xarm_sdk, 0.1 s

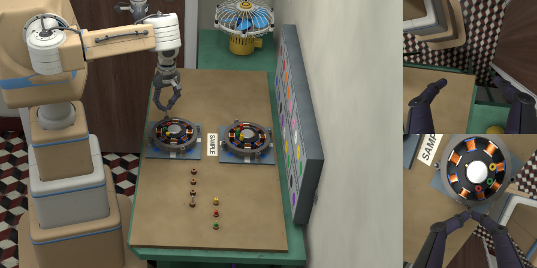R 362 -70 921, -2 -1 -100, -97 -22 2, 1, tips 0 -8 147, 0 9 147. L 342 273 986, 0 0 -100, 12 99 0, 89, tips 0 53 146, 0 -52 147. Base. Camera 61 -1450 2049, 22 72 -66, 96 -27 3
right.set_servo_cartesian([362.0, -69.6, 921.3, 178.8, -0.2, -77.2])
right.set_gripper_position(4)
right.move_thumb(0.0, -8.1, 146.5)
right.move_index(0.0, 9.0, 147.0)
left.set_servo_cartesian([341.5, 272.7, 986.0, -179.9, 0.1, 173.1])
left.set_gripper_position(600)
left.move_thumb(0.0, 53.2, 146.4)
left.move_index(0.0, -52.4, 146.9)
base.move(0.0, 0.0, 0.0)

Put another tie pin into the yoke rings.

right.set_servo_cartesian([362.7, -69.2, 914.0, 178.7, -0.1, -77.2])
right.set_gripper_position(0)
right.move_thumb(0.0, -0.5, 142.8)
right.move_index(0.0, -1.6, 142.5)
left.set_servo_cartesian([341.6, 272.8, 986.0, -179.9, 0.1, 173.1])
left.set_gripper_position(599)
left.move_thumb(0.0, 54.2, 146.2)
left.move_index(0.0, -52.1, 147.0)
